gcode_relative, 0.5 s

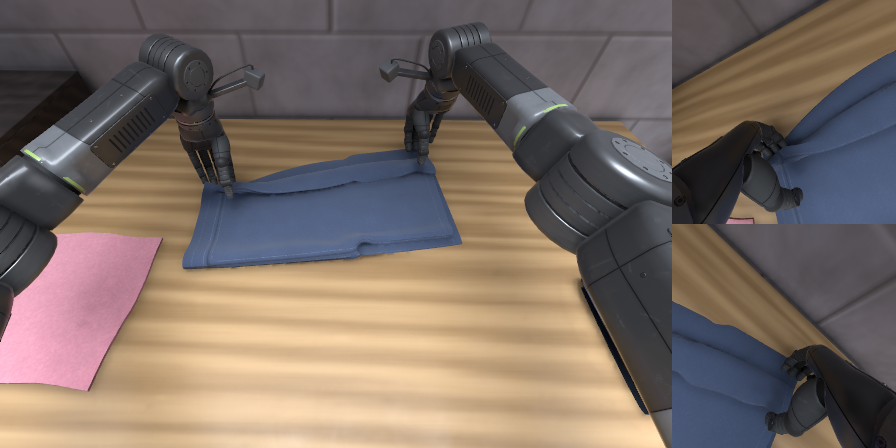R 721 -169 43, -30 -2 -95, 95 6 -30, 63, tips 15 7 124, 21 86 126, 4 86 125, -13 86 121, -28 88 109. L 614 202 45, -45 -16 -88, -82 -30 48, 63, tips 15 -8 124, 21 -85 125, 4 -86 125, -12 -86 122, -28 -88 109. Base. Head 0 40. Camera 159 0 465, 65 0 -76, 0 -100 0

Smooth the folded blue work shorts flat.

T1 G91 G1 X-7.9 Y6.8 Z6.6 A0.7 B-8.6 C1.2 S63.4
T2 G91 G1 X5.1 Y-16.0 Z6.4 A3.6 B-10.6 C-1.5 S62.7
